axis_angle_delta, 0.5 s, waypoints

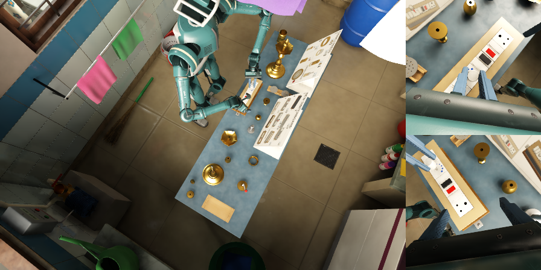R 444 -133 872, 22 48 -85, 90 -43 0, 104. L 422 34 857, 26 -47 -84, -87 -49 1, 23. Base. Camera 634 -854 2437, -20 24 -95, 87 49 -6

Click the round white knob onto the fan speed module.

right position: 0.0 0.0 0.0; rotation: -0.17 0.44 0.88 0.2
left position: 0.1 0.1 -0.9; rotation: -0.28 -0.26 0.92 0.3; gripper: 1.7
base: 0.0 0.0 0.0
